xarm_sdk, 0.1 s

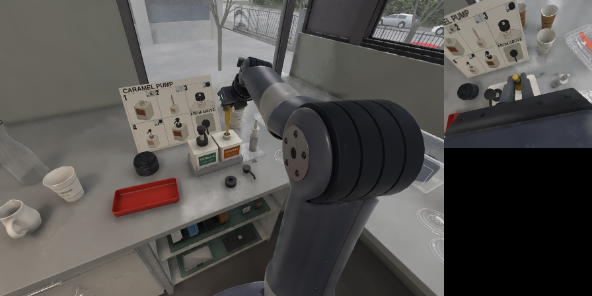R 637 8 268, 69 16 -71, 23 -97 1, 15. Base. Head -10 40. Camera 25 139 590, 75 -13 -64, -17 -98 0
arm.set_servo_cartesian([637.0, 8.3, 268.4, 179.3, -44.9, 13.9])
arm.set_gripper_position(113)
base.move(0.0, 0.0, 0.0)
head.move(-10.0, 40.0)

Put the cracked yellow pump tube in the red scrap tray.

arm.set_servo_cartesian([616.6, 11.5, 294.9, 183.4, -42.8, 8.6])
arm.set_gripper_position(0)
base.move(0.1, 0.0, 0.0)
